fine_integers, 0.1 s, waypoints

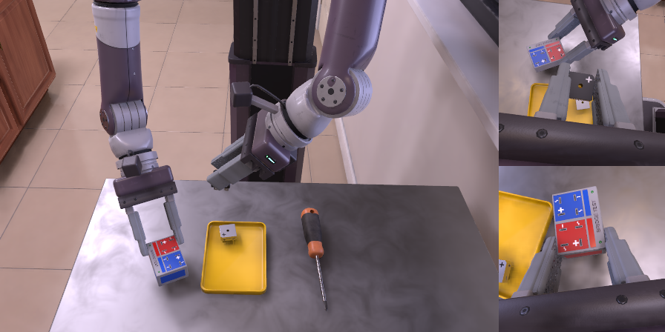R 557 -161 56, 63 34 -70, 48 -88 -1, 49. L 521 -61 195, -2 -71 -70, -100 3 0, 28. Camera 1011 16 660, -74 -5 -67, -8 100 1
55737,-16108,5634,-26463,-6687,-11091,4933,52074,-6075,19485,17256,-17833,7245,2764

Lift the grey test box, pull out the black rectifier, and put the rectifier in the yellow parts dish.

55838,-16291,4025,-27479,-4552,-11549,3952,52080,-6112,19444,17262,-17780,7187,7
